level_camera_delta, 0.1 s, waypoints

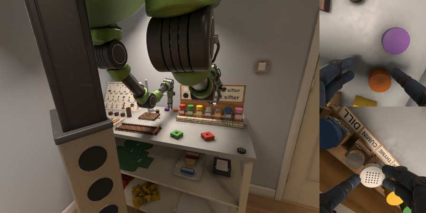R 363 323 999, -8 100 5, -88 -5 -48, 33, tips 0 -28 145, 12 23 146, -12 22 146. L 76 421 1274, 0 100 -1, 22 1 97, 57, tips 0 38 145, 12 -36 147, -12 -37 147. Base. Camera 478, -2 31 95, 100 6 0

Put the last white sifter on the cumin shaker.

R499504501500500500486t500505499i500496499m500496499 L500500500500500500501t500500500i500500500m500500500 B500500500
